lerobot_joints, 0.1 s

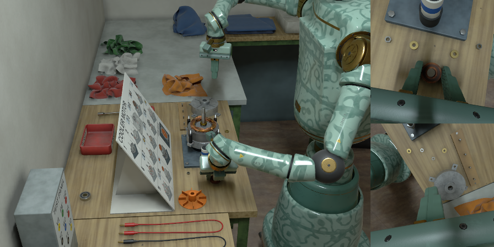R joints 98 45 -96 116 119 -99 27, 429 -169 196, 1 5 -100, 96 -26 0, 0. L joints 30 35 -28 89 99 -100 -37, 468 210 19, 0 -51 -86, -100 1 -1, 34. Torso joints 328. Base. Camera 635 1354 946, -5 -84 -53, -100 7 -1
{"right_j1.pos": 98.5, "right_j2.pos": 45.1, "right_j3.pos": -95.8, "right_j4.pos": 116.4, "right_j5.pos": 119.2, "right_j6.pos": -99.0, "right_j7.pos": 26.9, "right_grip.pos": 0, "left_j1.pos": 30.4, "left_j2.pos": 34.8, "left_j3.pos": -28.1, "left_j4.pos": 89.5, "left_j5.pos": 99.4, "left_j6.pos": -100.1, "left_j7.pos": -37.5, "left_grip.pos": 31, "t1.pos": 328.2, "forward.pos": 0.0, "left.pos": 0.0, "turn_left.pos": 0.0}

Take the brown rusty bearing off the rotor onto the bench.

{"right_j1.pos": 99.5, "right_j2.pos": 44.5, "right_j3.pos": -97.1, "right_j4.pos": 116.0, "right_j5.pos": 120.4, "right_j6.pos": -100.7, "right_j7.pos": 28.2, "right_grip.pos": 0, "left_j1.pos": 30.3, "left_j2.pos": 34.3, "left_j3.pos": -28.2, "left_j4.pos": 88.7, "left_j5.pos": 98.9, "left_j6.pos": -99.7, "left_j7.pos": -38.1, "left_grip.pos": 22, "t1.pos": 328.2, "forward.pos": 0.0, "left.pos": 0.2, "turn_left.pos": 0.0}
